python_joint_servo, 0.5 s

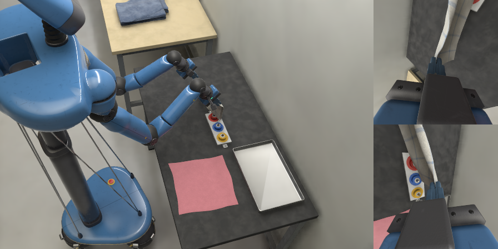R joints -8 23 100 -4 -89 -84, 667 -155 190, 57 0 -82, 82 0 57, 3. L joints -18 26 96 -10 -88 -75, 667 67 189, 58 0 -82, -82 0 -58, 2. Torso joints 732. Base. Camera -92 -1090 1508, 33 53 -78, 86 -51 2
right.servo_j([-0.131, 0.406, 1.752, -0.073, -1.550, -1.461])
right.gripper.move(0.003)
left.servo_j([-0.314, 0.454, 1.670, -0.181, -1.534, -1.303])
left.gripper.move(0.002)
torso.move(0.732)
base.move(0.000, 0.000, 0.000)

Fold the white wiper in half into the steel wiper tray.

right.servo_j([-0.123, 0.404, 1.754, -0.065, -1.548, -1.466])
right.gripper.move(0.000)
left.servo_j([-0.322, 0.456, 1.667, -0.188, -1.534, -1.298])
left.gripper.move(0.001)
base.move(0.003, -0.048, -0.040)
